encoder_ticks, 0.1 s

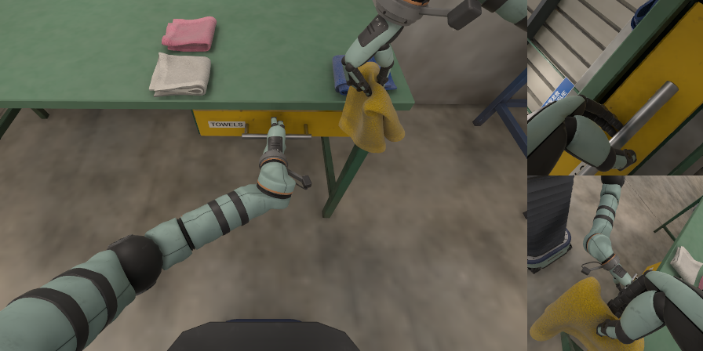R joints 94 58 -59 87 137 -113 -2, 553 -183 954, 0 -42 -91, 0 91 -42, 7, tips 12 22 105, 18 41 105, 4 42 106. L joints 51 6 -52 69 -32 -68 108, 641 -35 725, 70 0 -71, -71 0 -70, 30, tips 13 -18 105, 18 -61 106, 4 -60 106. Torso joints 158. Base. Head 0 45. Camera 197 -1 1254, 52 0 -86, 0 -100 0
3113,2704,1380,3041,3605,767,2026,7,12,22,105,18,41,105,4,42,106,2628,2116,1452,2830,1685,1269,3281,30,13,-18,105,18,-61,106,4,-60,106,158,0,0,2048,2048,2559

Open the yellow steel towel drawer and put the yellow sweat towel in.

3113,2703,1379,3041,3605,766,2027,0,16,59,89,15,21,95,5,30,99,2628,2117,1452,2830,1685,1269,3281,21,13,-23,105,18,-55,106,4,-54,106,158,0,0,2048,2048,2561
